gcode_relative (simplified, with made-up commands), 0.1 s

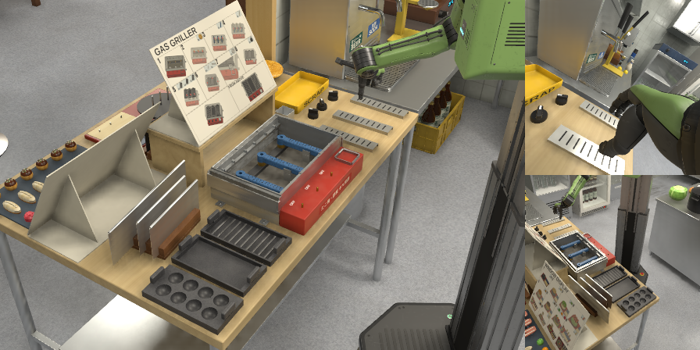R 246 -541 956, 2 -20 -98, -50 -85 17, 60, tips 15 9 124, 24 84 125, 7 84 126, -10 40 66. Base. Camera 561 1343 2008, 1 -80 -60, -100 -1 0

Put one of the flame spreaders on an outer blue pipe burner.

G91 G1 X0.8 Y-0.7 Z-17.1 A1.5 B-0.5 C0.0 S59.9
